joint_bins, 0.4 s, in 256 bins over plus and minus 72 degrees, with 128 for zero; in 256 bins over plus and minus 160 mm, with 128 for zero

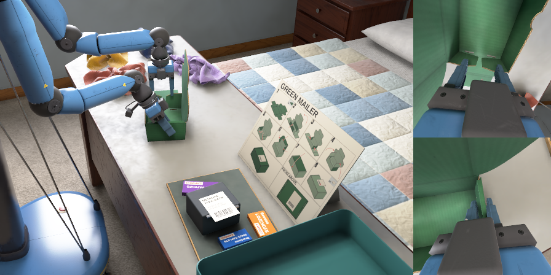R joints -27 2 86 -27 -68 42, 513 -101 44, 49 -23 -84, -20 -97 15, 22. L joints -14 18 78 0 -96 -87, 533 105 84, 0 1 -100, -98 19 0, 63. Torso joints 690. Base. Camera 190 -1535 1022, 25 78 -57, 95 -30 1

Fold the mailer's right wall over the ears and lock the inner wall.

129 127 130 129 128 127 33 128 128 128 128 128 128 172 128 128 128 128
